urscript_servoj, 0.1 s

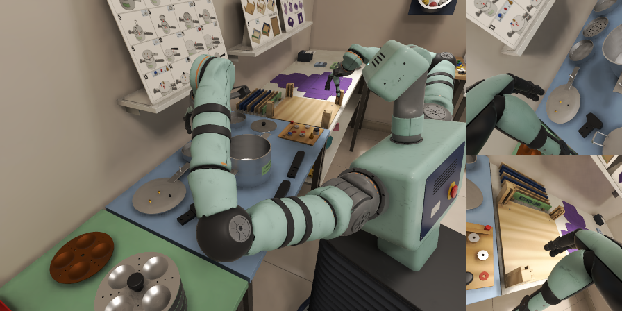R joints 115 98 -88 110 -128 89 -142, 536 -387 218, -1 0 -100, 90 -43 -1, 81, tips 13 -10 103, 18 89 104, 3 90 105. L joints 16 106 43 109 140 -115 71, 411 383 346, 0 0 -100, -100 0 0, 81, tips 13 10 103, 18 -89 104, 3 -90 105. Torso joints 165. Base. Camera -116 678 685, 67 -49 -56, -62 -78 -5
servoj([2.0037, 1.7180, -1.5428, 1.9185, -2.2378, 1.5593, -2.4834]) # right
rq_move(0) # right
set_thumb([0.013, -0.010, 0.103]) # right
set_index([0.018, 0.089, 0.104]) # right
set_middle([0.003, 0.090, 0.105]) # right
servoj([0.2798, 1.8566, 0.7472, 1.8946, 2.4474, -2.0040, 1.2312]) # left
rq_move(0) # left
set_thumb([0.013, 0.010, 0.103]) # left
set_index([0.018, -0.089, 0.104]) # left
set_middle([0.003, -0.090, 0.105]) # left
set_torso([0.165])
set_base([0.000, 0.000, 0.0000])

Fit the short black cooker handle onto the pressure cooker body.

servoj([2.0010, 1.7199, -1.5435, 1.9146, -2.2342, 1.5538, -2.4859]) # right
servoj([0.2793, 1.8643, 0.7448, 1.8952, 2.4471, -1.9972, 1.2310]) # left
set_base([-0.016, 0.030, -0.0193])
